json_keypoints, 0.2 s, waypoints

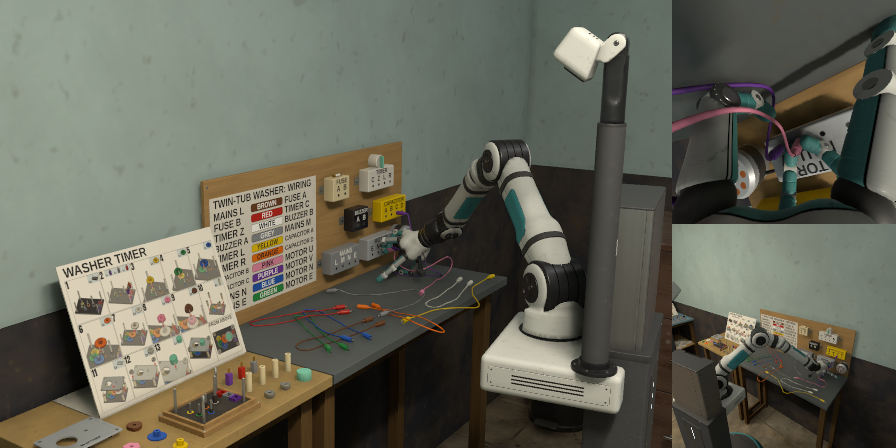R 651 -499 42, 80 -21 -56, 58 0 82, 48, tips 0 -29 132, 112 -32 131, 12 29 132, -13 34 133, -113 -37 129. Base. Camera -268 1811 721, 42 -88 -22, -90 -43 0
{"arm": {"points": [554.9, -474.0, 109.5, 631.2, -499.4, 14.2, 670.5, -499.4, 70.0], "thumb": [0.0, -28.6, 132.4], "index": [112.1, -32.1, 131.0], "middle": [11.7, 29.2, 131.7], "ring": [-12.8, 34.0, 133.1], "little": [-112.6, -36.6, 128.9]}, "base": [0.0, 0.0, 0.000]}

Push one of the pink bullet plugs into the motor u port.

{"arm": {"points": [552.0, -471.0, 114.2, 627.1, -498.3, 17.3, 669.6, -496.6, 78.1], "thumb": [0.0, -28.5, 132.5], "index": [113.1, -39.1, 128.0], "middle": [0.8, 39.9, 130.1], "ring": [-2.7, 39.0, 131.1], "little": [-112.0, -36.8, 129.5]}, "base": [-0.1, 0.1, 0.000]}
